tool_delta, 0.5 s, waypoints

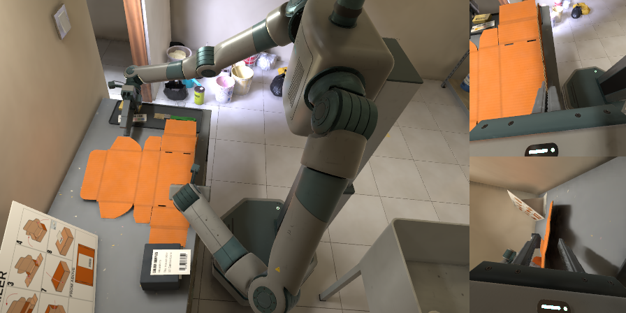R -329 916 866, 1 28 -96, 0 96 28, 56. L -47 961 642, -1 76 66, 100 0 1, 2. Base. Camera 1012, 9 76 64, 99 -12 0

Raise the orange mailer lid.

R500500529500499500500 L500501501500502500498 B500500500
